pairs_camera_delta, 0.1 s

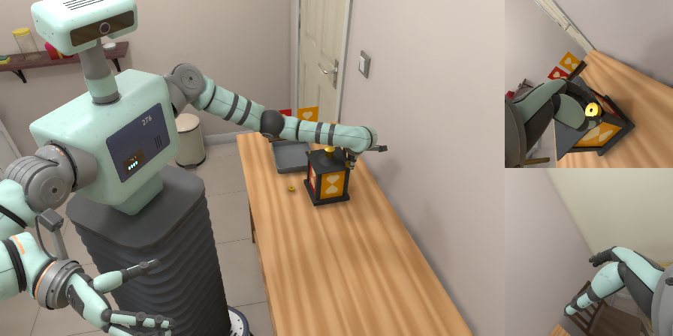R -123 166 483, 91 -6 40, 36 57 -74, 81, tips 13 -10 103, 18 89 104, 3 90 105. L 345 -16 1301, 7 77 63, 13 62 -77, 21, tips 12 -23 104, 20 -56 105, 4 -57 105. Base. Camera 1008, -6 -77 -63

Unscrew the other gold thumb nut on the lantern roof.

R: position x=+0 y=+0 z=+0 rotation rx=-0.1 ry=+0.0 rz=+0.0 | L: position x=+0 y=+0 z=+0 rotation rx=+0.0 ry=-0.1 rz=+0.3 grip=+2 thumb thumb_x=+0 thumb_y=+1 thumb_z=+0 index index_x=+0 index_y=-2 index_z=+0 middle middle_x=+0 middle_y=-1 middle_z=+0 | base forward=+0 left=+0 turn_left=+0.0
